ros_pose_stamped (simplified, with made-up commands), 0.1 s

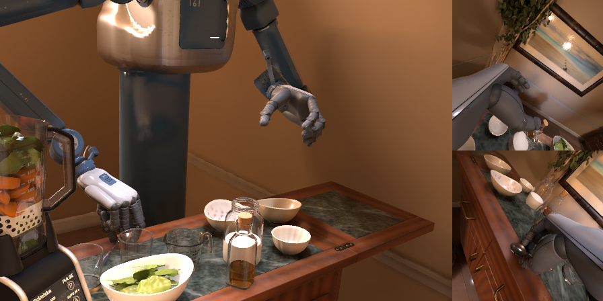R 410 -405 933, 7 5 -100, 81 58 9, 29, tips 22 42 176, 34 92 178, 9 92 178, -14 57 94, -31 55 85. L 614 -35 1251, 47 -81 -35, -87 -50 0, 91, tips 21 -10 176, 30 -122 178, 5 -122 178, -18 -123 173, -39 -126 155. Camera 1509 -935 1551, -75 59 -29, 60 79 6
right_pose: {position: {x: 0.4103, y: -0.4048, z: 0.9334}, orientation: {x: 0.459, y: 0.887, z: 0.038, w: 0.022}}
right_gripper: {position: 0.0286}
right_thumb: {thumb_x: 0.0218, thumb_y: 0.0424, thumb_z: 0.1762}
right_index: {index_x: 0.0336, index_y: 0.0924, index_z: 0.1780}
right_middle: {middle_x: 0.0088, middle_y: 0.0921, middle_z: 0.1777}
right_ring: {ring_x: -0.0143, ring_y: 0.0572, ring_z: 0.0939}
right_little: {little_x: -0.0306, little_y: 0.0554, little_z: 0.0850}
left_pose: {position: {x: 0.6141, y: -0.0350, z: 1.2515}, orientation: {x: 0.711, y: -0.411, z: 0.494, w: 0.286}}
left_gripper: {position: 0.0906}
left_thumb: {thumb_x: 0.0207, thumb_y: -0.0102, thumb_z: 0.1763}
left_index: {index_x: 0.0299, index_y: -0.1220, index_z: 0.1780}
left_middle: {middle_x: 0.0055, middle_y: -0.1223, middle_z: 0.1778}
left_ring: {ring_x: -0.0176, ring_y: -0.1229, ring_z: 0.1728}
left_little: {little_x: -0.0390, little_y: -0.1258, little_z: 0.1547}

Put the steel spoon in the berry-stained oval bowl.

right_pose: {position: {x: 0.4113, y: -0.4075, z: 0.9330}, orientation: {x: 0.459, y: 0.887, z: 0.039, w: 0.023}}
right_gripper: {position: 0.0324}
right_thumb: {thumb_x: 0.0208, thumb_y: 0.0386, thumb_z: 0.1771}
right_index: {index_x: 0.0333, index_y: 0.0922, index_z: 0.1781}
right_middle: {middle_x: 0.0093, middle_y: 0.0922, middle_z: 0.1778}
right_ring: {ring_x: -0.0144, ring_y: 0.0576, ring_z: 0.0934}
right_little: {little_x: -0.0298, little_y: 0.0554, little_z: 0.0848}
left_pose: {position: {x: 0.6143, y: -0.0353, z: 1.2516}, orientation: {x: 0.711, y: -0.411, z: 0.494, w: 0.286}}
left_gripper: {position: 0.0905}
left_thumb: {thumb_x: 0.0208, thumb_y: -0.0103, thumb_z: 0.1763}
left_index: {index_x: 0.0296, index_y: -0.1224, index_z: 0.1780}
left_middle: {middle_x: 0.0055, middle_y: -0.1225, middle_z: 0.1778}
left_ring: {ring_x: -0.0177, ring_y: -0.1230, ring_z: 0.1728}
